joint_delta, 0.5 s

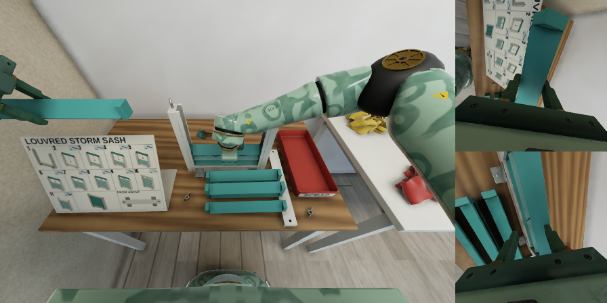R joints 109 7 -120 96 -131 73 -12, 527 -7 881, 41 -1 -91, 91 0 41, 53. L joints 136 84 -102 116 -124 109 -93, 456 421 1118, 42 0 -91, 91 0 42, 42. Torso joints 290. Base. Head 0 50. Camera 163 0 1321, 64 0 -77, 0 -100 0

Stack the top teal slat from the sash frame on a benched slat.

R477475506417520478457500 L500500500499501500500490 B500500500 E501500
